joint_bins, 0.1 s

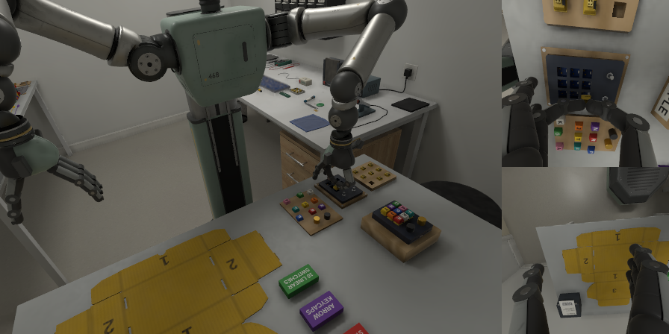R joints -7 126 -1 105 -70 32 23, 420 -525 263, 0 0 -100, 0 100 0, 126, tips 0 -75 145, 23 74 147, 0 74 147, -23 74 147. L joints 100 32 -120 108 -63 1 -15, 486 163 37, 1 -1 -100, 100 2 1, 0, tips 0 10 129, 23 -78 145, 0 -7 131, -23 -78 145. Torso joints 715. Base. Camera 998 -339 603, -76 33 -56, 46 88 -10

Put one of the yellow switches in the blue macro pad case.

128 128 128 128 128 128 128 255 128 128 128 128 128 128 128 128 128 128 128 128 127 128 128 128 129 127 128 0 128 128 128 128 128 128 128 128 128 128 128 128 128 128 128 128
